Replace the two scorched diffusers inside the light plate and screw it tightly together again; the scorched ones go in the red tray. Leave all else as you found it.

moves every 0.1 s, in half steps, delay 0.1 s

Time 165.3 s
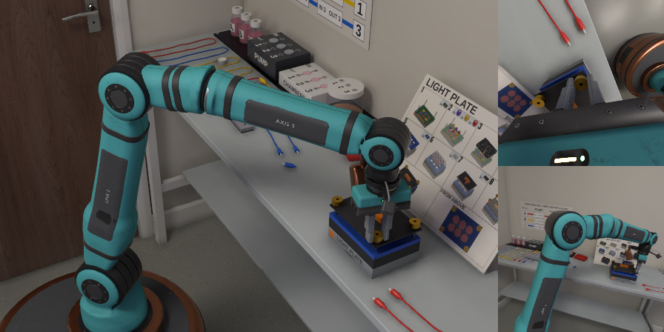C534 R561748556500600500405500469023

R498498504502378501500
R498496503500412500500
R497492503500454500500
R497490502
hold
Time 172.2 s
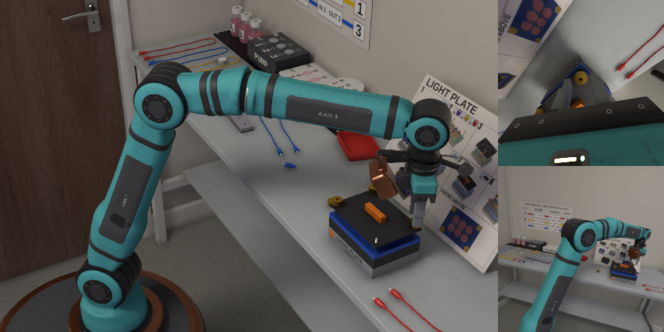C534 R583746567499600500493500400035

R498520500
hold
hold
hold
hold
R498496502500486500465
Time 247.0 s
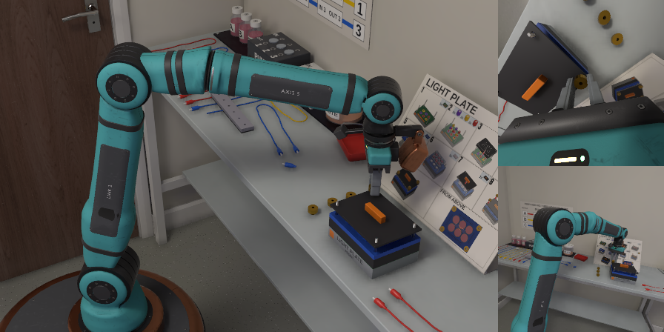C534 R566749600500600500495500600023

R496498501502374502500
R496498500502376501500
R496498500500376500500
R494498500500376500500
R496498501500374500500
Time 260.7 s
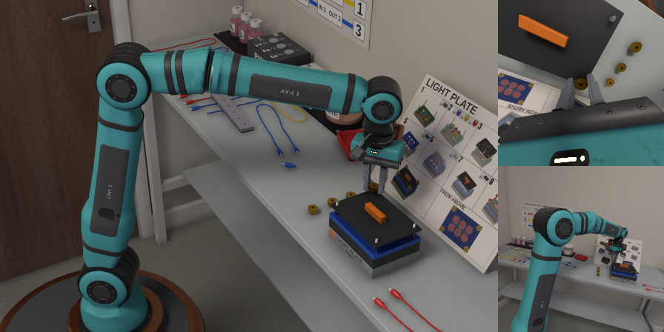C534 R566749600500600500406500533023

R496496503500374500500
R496496502500374500500
R496496501500374500500
R496496503500374500500
R496496502500376500500
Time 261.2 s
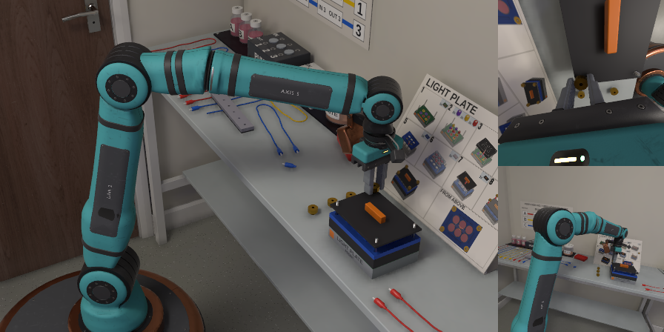C534 R566749600500600500422500437023

R496496501500410500500
R496496502500454500500
hold
hold
hold
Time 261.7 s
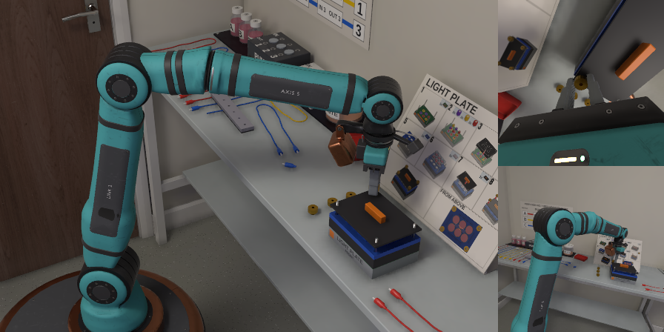C534 R566749600500600500472500404023

R496496501500516500510
R496496501500536500500
R496496501500570500500
R498498501500600500500
R498498501500620500500
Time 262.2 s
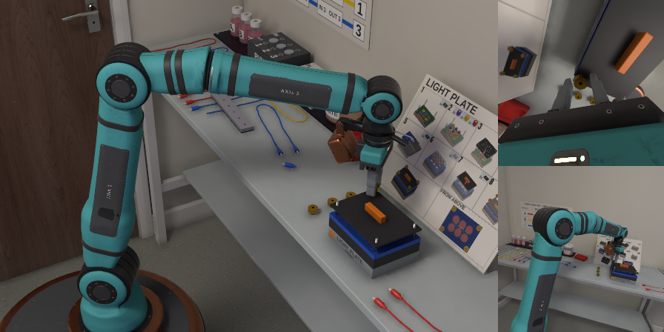C534 R566748600500600500453500412033

R497498500500626500500
R497496500500626500500
R497496501500626500500
R498496501500626500500
R498498502500626500500
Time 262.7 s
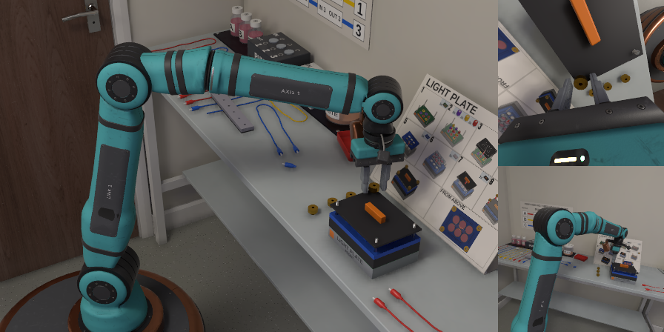C534 R566748600500600500400500491033

R496498502500626498500
R496498501499626498500
R497496502499626498500
R499496501500626500500
R499498502500626500500
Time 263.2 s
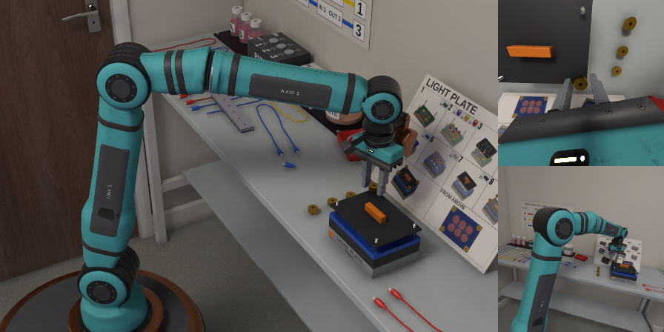C534 R566748600500600500440500580033

R497498501500626500500
R498496500500626500500
R498496500498626498500
R498496500498626498500
R496498501500626500500
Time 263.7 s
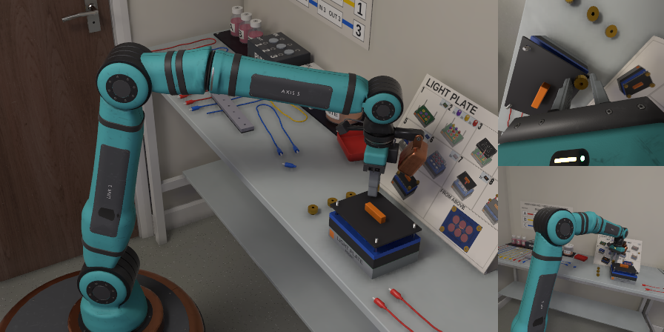C534 R566748600500600500537500593033

R497498502500626500500
R497498500500626500500
R499496502500626500500
R497496501500626500500
R498498502500626500500
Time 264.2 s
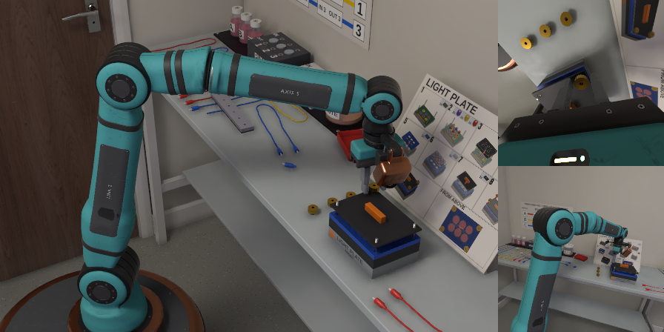C534 R566748600500600500598500517033

R496498502500624500500
R498498500500590500500
R498496501500546500500
hold
hold
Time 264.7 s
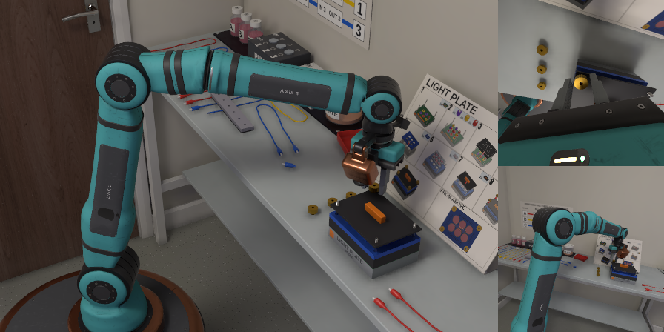C534 R566748600501600500581500441033

hold
R496498501498486501466
R496498501498466501500
R497498502500430503500
R497498502500400500500
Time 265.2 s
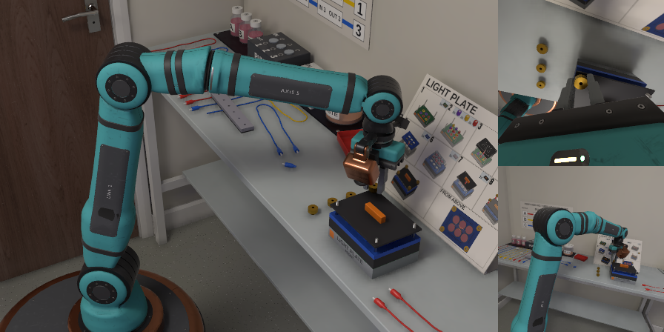C534 R566748600500600500585500447023

R496498502500380500500
R496498501500372500500
R496498502500372500500
R496498501500372500500
R497498501500372500500
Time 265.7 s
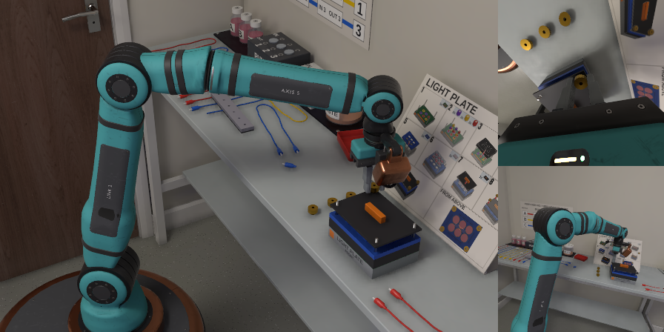C534 R566748600500600499594500534023

R496498502500372500500
R496498502500374500500
R496498501500374500500
R496498502500374500500
R496498501500372500500
